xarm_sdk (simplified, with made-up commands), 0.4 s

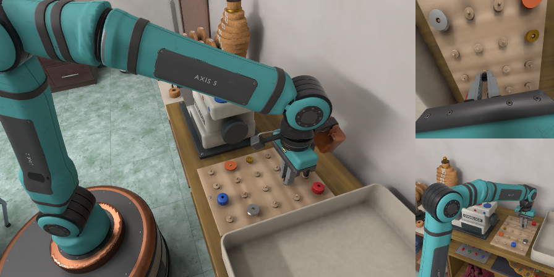R 632 -375 26, -1 0 -100, 22 98 0, 12. Camera 300 -634 530, 32 67 -67, 87 -49 -8
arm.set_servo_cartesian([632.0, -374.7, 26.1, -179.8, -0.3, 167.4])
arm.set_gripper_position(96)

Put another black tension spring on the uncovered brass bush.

arm.set_servo_cartesian([627.1, -340.9, 101.9, -180.1, -0.2, 174.3])
arm.set_gripper_position(0)
